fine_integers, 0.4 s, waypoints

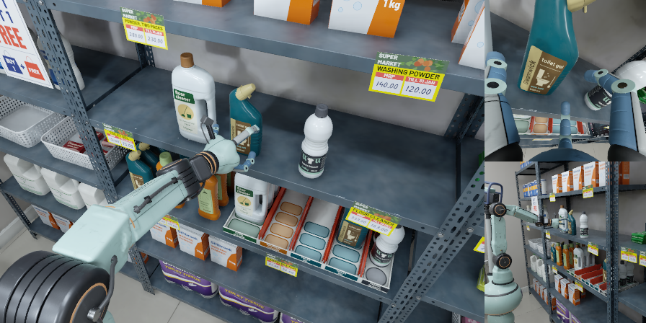R 574 -7 482, 95 -20 -23, -20 -98 1, 105, tips 0 -98 139, 36 21 146, -36 21 146. Base. Camera -69 -287 1071, 66 30 -69, 41 -91 0
57362,-730,48168,23499,-2259,18637,10489,0,-9813,13881,3589,2072,14634,-3602,2114,14639,0,0,0

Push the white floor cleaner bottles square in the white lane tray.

54022,-8539,36006,24356,-160,19522,10468,0,-9807,13886,3569,2101,14621,-3571,2139,14625,-1,17,0
